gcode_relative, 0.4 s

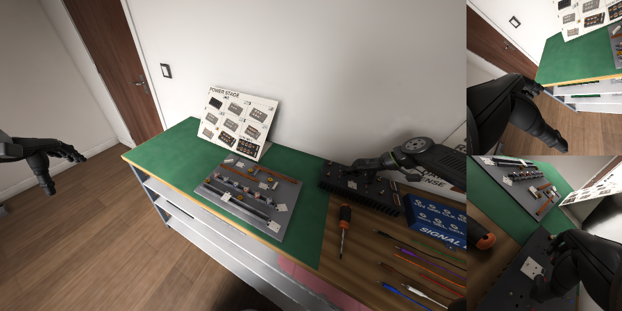R 469 -530 72, 0 0 -100, 60 80 0, 25, tips 13 14 90, 13 66 91, 5 37 61, -9 34 54, -18 33 49. L 425 331 282, 0 0 -100, -100 0 0, 81, tips 13 10 103, 18 -89 104, 3 -90 105, -11 -90 102, -24 -88 86. Base. Camera 137 -12 542, 75 -10 -65, -13 -99 0

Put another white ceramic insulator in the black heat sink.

T1 G91 G1 X-11.3 Y75.5 Z19.3 A0.3 B-0.2 C8.8 S29.5
T1 M100 (ring) 0.1 -0.3 1.1
